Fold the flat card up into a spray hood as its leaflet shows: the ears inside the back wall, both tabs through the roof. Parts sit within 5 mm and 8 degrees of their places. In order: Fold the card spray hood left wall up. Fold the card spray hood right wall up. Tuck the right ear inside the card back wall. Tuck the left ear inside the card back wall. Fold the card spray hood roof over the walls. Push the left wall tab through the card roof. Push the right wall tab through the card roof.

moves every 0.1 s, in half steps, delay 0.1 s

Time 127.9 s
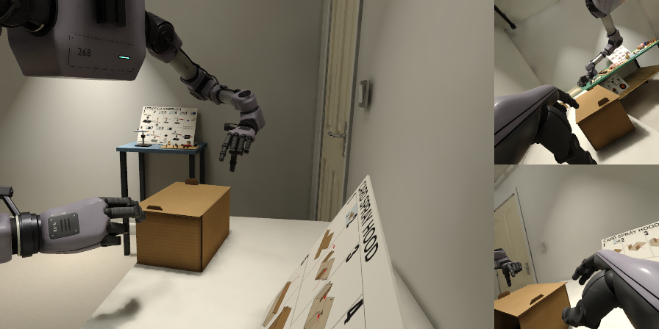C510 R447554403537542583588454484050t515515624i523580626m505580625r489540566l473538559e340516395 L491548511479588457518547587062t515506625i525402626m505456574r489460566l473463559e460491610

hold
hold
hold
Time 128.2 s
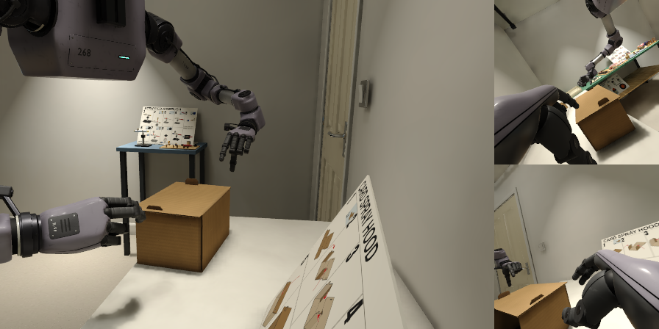C510 R447554403537542583588454484050t515515624i523580626m505580625r489540566l473538559e340516395 L491548511479588457518547587062t515506625i525402626m505456574r489460566l473463559e460491610

done
